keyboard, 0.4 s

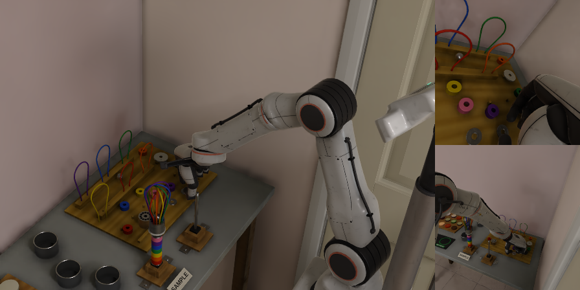R -6 1381 1504, 1 100 0, -26 0 96, 13, tips 24 42 154, 25 91 157, 9 62 106, -14 57 94, -30 55 85. Base. Camera 1395, 4 63 78, 100 -6 0

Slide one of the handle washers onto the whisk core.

> a2 f7 w1
